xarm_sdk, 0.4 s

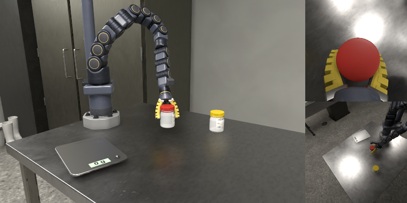R 271 -182 79, -1 -59 -81, -100 2 0, 50. Camera 137 -1011 346, 9 97 -24, 99 -10 -2
arm.set_servo_cartesian([270.7, -181.9, 78.5, 180.0, -35.8, -91.2])
arm.set_gripper_position(485)

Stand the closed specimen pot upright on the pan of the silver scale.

arm.set_servo_cartesian([188.1, -259.1, 79.4, 179.9, -36.3, -113.4])
arm.set_gripper_position(412)
